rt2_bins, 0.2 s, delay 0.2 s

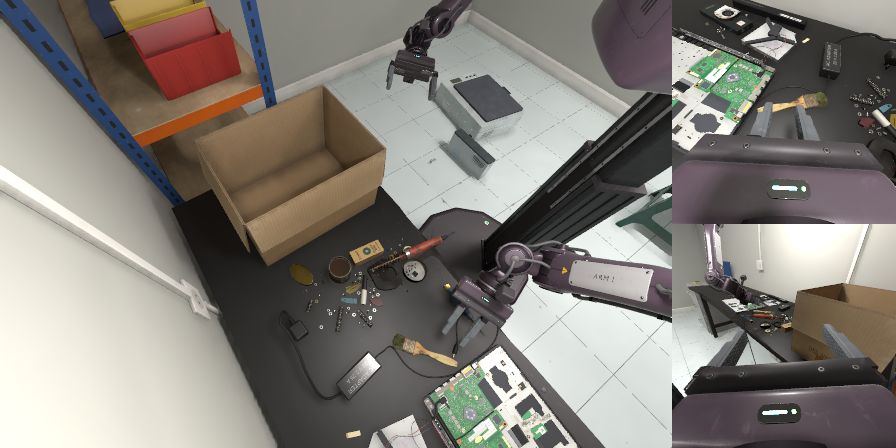R 444 -112 978, 0 100 -7, 99 1 14, 110. L 266 488 828, 37 72 -58, 89 -45 0, 32. Camera 509 639 1530, 9 -47 -88, -98 -19 0

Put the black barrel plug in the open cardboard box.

0 128 128 128 128 128 128 0 121 132 118 121 131 143 187
